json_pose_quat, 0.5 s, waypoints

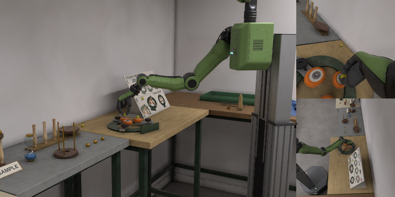R 675 -275 74, 0 0 -100, 95 -30 0, 10, tips 15 31 124, 24 56 125, 6 57 125, -10 44 55. Base. Camera 916 1727 537, -18 -97 -18, -98 19 1
{"arm": {"position": [0.675, -0.275, 0.074], "rotation": [0.001, -0.806, -0.592, 0.000], "gripper": 0.010, "thumb": [0.015, 0.031, 0.124], "index": [0.024, 0.056, 0.125], "middle": [0.006, 0.057, 0.125], "ring": [-0.010, 0.044, 0.055]}, "base": [0.000, 0.000, 0.000]}

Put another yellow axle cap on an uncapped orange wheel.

{"arm": {"position": [0.675, -0.275, 0.062], "gripper": 0.000, "thumb": [0.015, 0.040, 0.122], "index": [0.023, 0.052, 0.123], "middle": [0.006, 0.052, 0.123]}}
